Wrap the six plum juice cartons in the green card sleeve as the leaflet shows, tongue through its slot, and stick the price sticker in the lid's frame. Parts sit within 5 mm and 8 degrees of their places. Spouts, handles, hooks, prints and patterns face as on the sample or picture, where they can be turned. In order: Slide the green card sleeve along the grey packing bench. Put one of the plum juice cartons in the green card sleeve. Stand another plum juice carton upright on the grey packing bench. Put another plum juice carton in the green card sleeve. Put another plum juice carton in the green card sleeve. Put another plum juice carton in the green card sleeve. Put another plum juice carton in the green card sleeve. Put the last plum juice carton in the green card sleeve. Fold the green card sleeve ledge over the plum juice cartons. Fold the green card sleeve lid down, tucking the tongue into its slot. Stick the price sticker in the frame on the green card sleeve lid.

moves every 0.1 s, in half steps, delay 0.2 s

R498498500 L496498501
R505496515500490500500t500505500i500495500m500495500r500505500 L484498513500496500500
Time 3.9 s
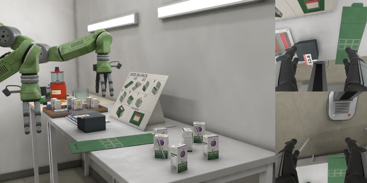C508 R406565520500600500468500595126t518426647i518574647m482574647r482426647e335528538 L459550621500600500532500405126t518574647i518426647m482426647r482574647e384502626

R517494537500474500500 L463496532500490500500
R526492550500466500500 L451496542500486500500
R524490550500468498500t500503501i500495502m500495502r500505502 L453498542500486500500
R523490546500470498500t500512503i500481504m500481504r500519504 L457498539500488500500
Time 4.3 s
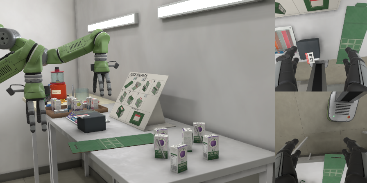C508 R408565525499600500457500590122t518431647i518569647m482569647r482431647e336528538 L455549624500600500536500407126t518574647i518426647m482426647r482574647e381506627

R523492544502470500500t500502501i500496501m500496501r500504501e516478497 L458498537500488500500e488518511
R523492544502470500500t500508502i500487502m500487502r500513502 L460498536500486502500
R527492554502464500500t500494498i500510497m500510497r500490497 L449496544500484502500
R535490565500456498500 L435496553500482502500
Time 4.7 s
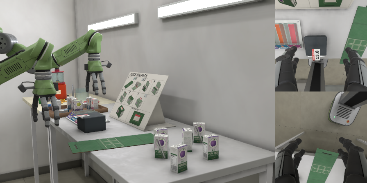C508 R414563535499600500438500578105t518437649i518559650m482559650r482441650e340525537 L447549632501600500545500411126t518574647i518426647m482426647r482574647e375514631

R539486574500450498500i500511497m500511497r500489497 L430492560500480500500
R545486587502442498500 L422494572500476500500
R549486596502434500500 L414494580500472500500
R546484599502430500500 L408496585500470500500
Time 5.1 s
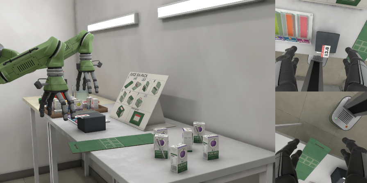C508 R421562546500600499419500558117t518433647i518566647m482566647r482434647e348522538 L435549642500600500555500417126t518574647i518426647m482426647r482574647e364514635

R537486597502430498500 L408498585500470502500
R522490592502430498500 L406502585500470502500
R508492586502428498500 L406504583500470502500
R493496581502428500500 L408506583500472500500
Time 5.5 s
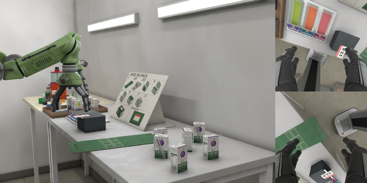C508 R431559569499600499400499505120t518432647i518568647m482568647r482432647e361518544 L414549662500600500573500432126t518574647i518426647m482426647r482574647e347514641

R480498575502428500500 L408508583502472500500
R465500570502428498500 L408512585502470502500
R452502566502430500500 L408514585502470502500
R436508561502430500500 L410518583500470502500
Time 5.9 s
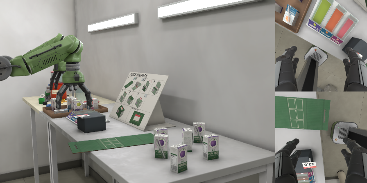C508 R429558587500600499411499454120t518432647i518568647m482568647r482432647e364515550 L395551679501600500586499449126t518574647i518426647m482426647r482574647e333516643

R423510558502430500500 L410520583500470502500
R410512552502430500500 L408522583502472502500
R401512548500432502500 L408524581502472502500
R395516545500432502500e459496486 L410526581502470502500
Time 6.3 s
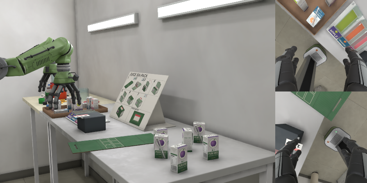C508 R417560598500600500441500419120t518432647i518568647m482568647r482432647e359515551 L378554695500600499594499467126t518574647i518426647m482426647r482574647e325518645

R391516546502430502500 L410524583502470500500
R391516546502430502500 L410524583502472500500
R394514543500432500500 L412524580502472502500
R411512535500444500500 L427520567502476502500
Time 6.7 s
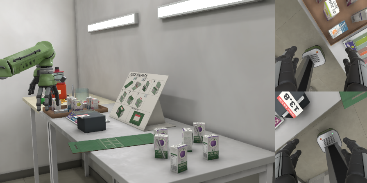C508 R392563610500600500496500400120t518432647i518568647m482568647r482432647e350515548 L356561714501600499599499490126t518574647i518426647m482426647r482574647e321522650

R434510527500458502500 L446514549502482502500
R464504513502478502500 L470506526
R488500502502492502500
R499500496
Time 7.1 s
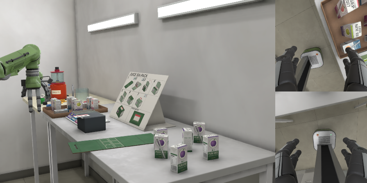C508 R375566618500600499533499406120t518432647i518568647m482568647r482432647e346516548 L342565727500600499600500506126t518574647i518426647m482426647r482574647e319524657

hold
hold
hold
R498498498 L496498499
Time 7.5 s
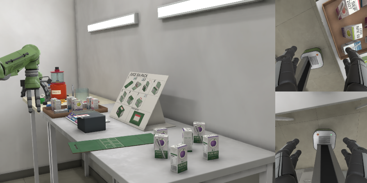C508 R375566618500600500535500406120t518432647i518568647m482568647r482432647e345516547 L342565727500600500600500506126t518574647i518426647m482426647r482574647e319524657

R497498496
hold
L499496496
hold
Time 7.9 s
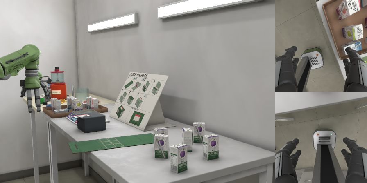C508 R375566618500600500534500406120t518432647i518568647m482568647r482432647e345516547 L342565728500600500600500506126t518574647i518426647m482426647r482574647e318524657

hold
B502499500
R498498498 B506495500
B513489500
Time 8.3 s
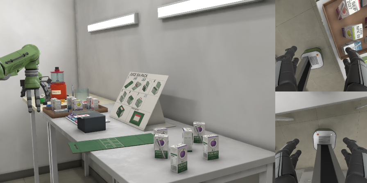C508 R375566617500600500534500406120t518432647i518568647m482568647r482432647e345516547 L342565727500600500600500506126t518574647i518426647m482426647r482574647e319524657

B521483500
B529478499
B535473499
B540468499
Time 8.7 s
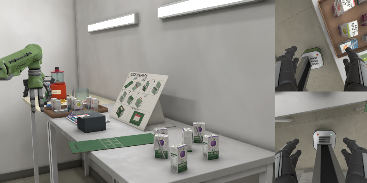C508 R381566615500600500534500406120t518432647i518568647m482568647r482432647e351516545 L348565725500600500600500506126t518574647i518426647m482426647r482574647e325524655

B544464500
B548461500
B552459499
B554458499
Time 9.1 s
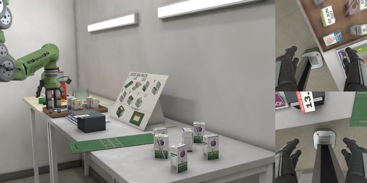C508 R404566607500600500534500406120t518432647i518568647m482568647r482432647e371516537 L371565717500600500600500506126t518574647i518426647m482426647r482574647e344524648

B555457499
B556456499
B555456499
B554457500
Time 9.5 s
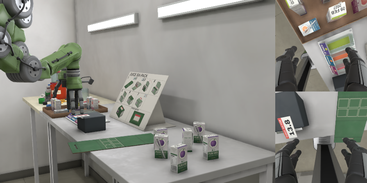C508 R432566597500600500534500406120t518432647i518568647m482568647r482432647e398516528 L399565707500600500600500505126t518574647i518426647m482426647r482574647e372524638

B550460500
B547463499
B543466499
B538470499
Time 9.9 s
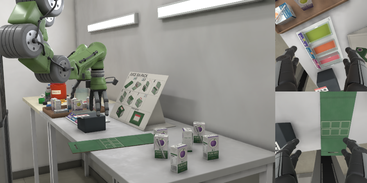C508 R456566588500600500534500406120t518432647i518568647m482568647r482432647e426516518 L424565698500600500600500505126t518574647i518426647m482426647r482574647e399524628

B532475500
B526480500
B518485500
B511491500
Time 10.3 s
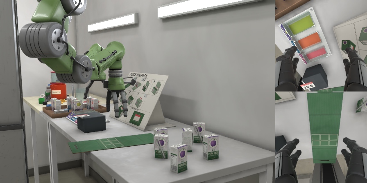C508 R478566580500600500534501406120t518432647i518568647m482568647r482432647e445516510 L445565690500600500600500505126t518574647i518426647m482426647r482574647e419524620

hold
hold
hold
hold
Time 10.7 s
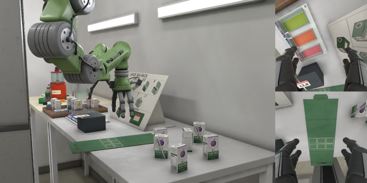C508 R482566578500600500534501406120t518432647i518568647m482568647r482432647e452516508 L450565688500600500600500505126t518574647i518426647m482426647r482574647e426524618

hold
hold
hold
hold
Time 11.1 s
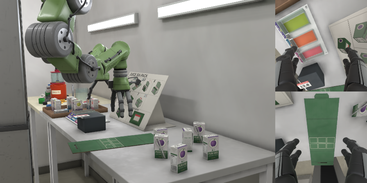C508 R481566578500600500534500406120t518432647i518568647m482568647r482432647e452516508 L449565688500600500600500505126t518574647i518426647m482426647r482574647e426524618

hold
R496504499
R492532500
R488562500
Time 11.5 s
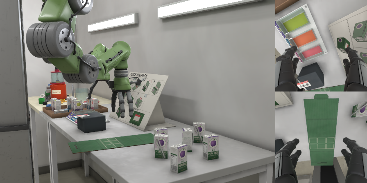C508 R482566578500600500534500406120t518432647i518568647m482568647r482432647e452516508 L450565688500600500600500505126t518574647i518426647m482426647r482574647e426524618

R491576498
R497570496
R500542498
R498514498
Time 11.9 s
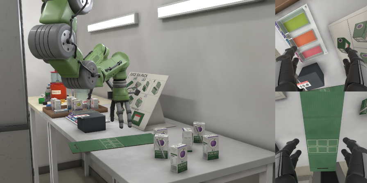C508 R480579578500600500534500406120t518432647i518568647m482568647r482432647e451521507 L450565688500600500600500505126t518574647i518426647m482426647r482574647e426524618

R498500498
hold
hold
hold
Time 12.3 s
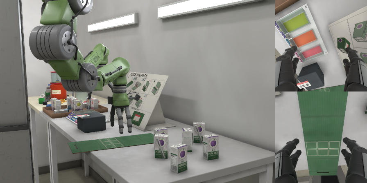C508 R480583578500600500534500406120t518432647i518568647m482568647r482432647e451523507 L450565688500600500600500505126t518574647i518426647m482426647r482574647e426524618

hold
R501500496
hold
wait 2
R501512496
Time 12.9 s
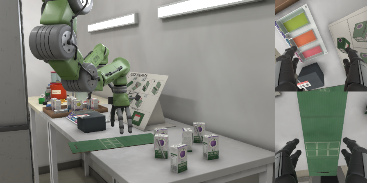C508 R480583578500600500534500406120t518432647i518568647m482568647r482432647e451523507 L450565688500600500600500505126t518574647i518426647m482426647r482574647e426524618

R503528495
R505544495
R507548495500502498500
R505540495
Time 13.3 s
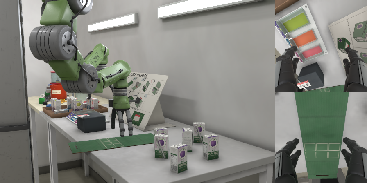C508 R481586578500600500534500406120t518432647i518568647m482568647r482432647e451524507 L450565688500600500600500505126t518574647i518426647m482426647r482574647e426524618

R499528496
R500518498
R500512498
R508506500500506500500
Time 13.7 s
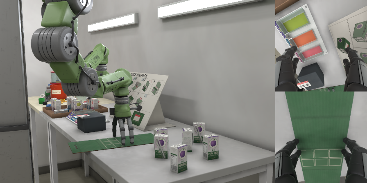C508 R482594577500600499533499406120t518432647i518568647m482568647r482432647e451527507 L450565688500600500600500505126t518574647i518426647m482426647r482574647e426524618

R520506500500516500500
R533504502500524500500
R541504502500528500500
R539504501500526500500t500500499
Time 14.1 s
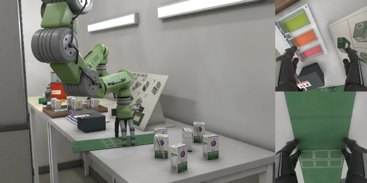C508 R485596578500600500526500403120t518432647i518568647m482568647r482432647e452527508 L449565688500600500600500505126t518574647i518426647m482426647r482574647e426524618

R530504498500522498500
R516504497
R504504497500504500500
R499504496t500500501
